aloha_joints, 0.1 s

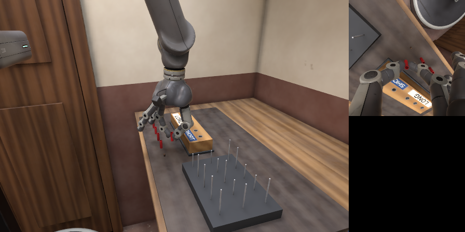R joints 15 51 11 109 -21 28 -135, 539 -26 93, -6 7 -100, -68 72 9, 4, tips 0 -16 176, 30 102 173, 0 12 178, -30 102 173. Torso joints 924. Camera 399 -584 397, 24 89 -40, 96 -27 -3
[0.258, 0.898, 0.200, 1.905, -0.366, 0.494, -2.358, 0.03, 0.000, -0.016, 0.176, 0.030, 0.102, 0.173, 0.000, 0.012, 0.178, -0.030, 0.102, 0.173, 0.924]

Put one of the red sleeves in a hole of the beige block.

[0.231, 0.937, 0.195, 1.751, -0.351, 0.626, -2.432, 0.00, 0.000, -0.008, 0.173, 0.030, 0.099, 0.175, 0.000, 0.000, 0.173, -0.030, 0.099, 0.175, 0.923]
